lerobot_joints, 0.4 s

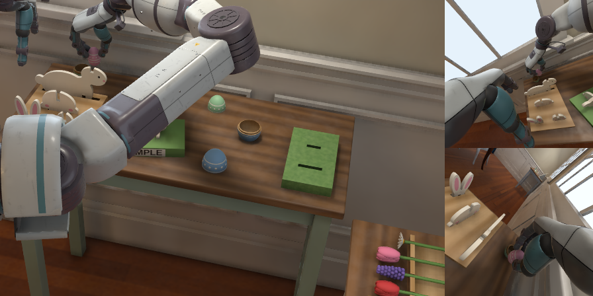R joints -28 126 58 91 126 -44 -56, 836 -277 109, 21 -7 -97, 30 95 0, 24, tips 20 36 153, 34 79 154, 9 82 154. L joints 146 19 -81 118 77 -98 93, 596 -129 284, 0 0 -100, -100 7 0, 119, tips 22 14 152, 30 -130 154, 6 -130 154. Torso joints 276. Base. Camera -880 -335 1170, 76 -15 -64, -14 -99 7
{"right_j1.pos": -28.2, "right_j2.pos": 126.5, "right_j3.pos": 57.6, "right_j4.pos": 91.2, "right_j5.pos": 126.2, "right_j6.pos": -44.4, "right_j7.pos": -55.8, "right_grip.pos": 20, "right_thumb_x.pos": 20.4, "right_thumb_y.pos": 36.1, "right_thumb_z.pos": 152.9, "right_index_x.pos": 33.7, "right_index_y.pos": 78.9, "right_index_z.pos": 154.4, "right_middle_x.pos": 8.8, "right_middle_y.pos": 81.5, "right_middle_z.pos": 154.3, "left_j1.pos": 145.9, "left_j2.pos": 19.5, "left_j3.pos": -80.6, "left_j4.pos": 118.0, "left_j5.pos": 76.8, "left_j6.pos": -98.1, "left_j7.pos": 92.6, "left_grip.pos": 100, "left_thumb_x.pos": 21.5, "left_thumb_y.pos": 13.5, "left_thumb_z.pos": 151.9, "left_index_x.pos": 29.9, "left_index_y.pos": -129.7, "left_index_z.pos": 153.6, "left_middle_x.pos": 5.8, "left_middle_y.pos": -130.2, "left_middle_z.pos": 154.5, "t1.pos": 276.2, "forward.pos": 0.0, "left.pos": 0.0, "turn_left.pos": 0.0}

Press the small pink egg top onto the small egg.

{"right_j1.pos": -29.0, "right_j2.pos": 131.3, "right_j3.pos": 57.5, "right_j4.pos": 88.4, "right_j5.pos": 125.8, "right_j6.pos": -41.5, "right_j7.pos": -51.5, "right_grip.pos": 7, "right_thumb_x.pos": 20.7, "right_thumb_y.pos": 44.9, "right_thumb_z.pos": 151.0, "right_index_x.pos": 33.1, "right_index_y.pos": 75.4, "right_index_z.pos": 153.6, "right_middle_x.pos": 8.8, "right_middle_y.pos": 77.0, "right_middle_z.pos": 153.1, "left_j1.pos": 145.9, "left_j2.pos": 19.4, "left_j3.pos": -80.6, "left_j4.pos": 118.1, "left_j5.pos": 76.8, "left_j6.pos": -98.1, "left_j7.pos": 92.7, "left_grip.pos": 100, "left_thumb_x.pos": 21.5, "left_thumb_y.pos": 13.5, "left_thumb_z.pos": 151.9, "left_index_x.pos": 29.9, "left_index_y.pos": -129.7, "left_index_z.pos": 153.6, "left_middle_x.pos": 5.8, "left_middle_y.pos": -130.2, "left_middle_z.pos": 154.5, "t1.pos": 276.2, "forward.pos": -0.1, "left.pos": 0.0, "turn_left.pos": 0.0}
